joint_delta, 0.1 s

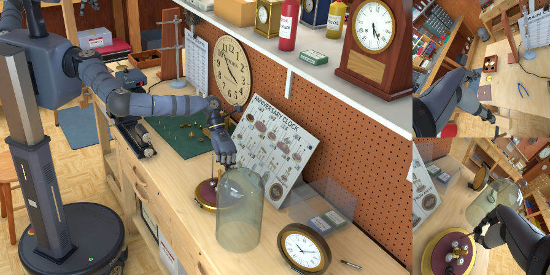R joints 92 124 -99 75 52 -77 85, 35 -851 180, -1 -2 -100, -61 -79 2, 9, tips 15 30 124, 15 64 126, 7 45 63, -10 43 56, -22 41 51. L joints 108 43 -71 102 78 -98 56, 540 175 456, 0 0 -100, -100 0 0, 96, tips 15 12 123, 21 -106 124, 4 -106 125, -13 -107 122, -28 -104 102. Torso joints 719. Base. Camera -1114 -1381 1111, 74 40 -54, 48 -88 0

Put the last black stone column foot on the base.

R512514484514494524520491t501514496i502486496m500500500r500500500l501499501 B500500500
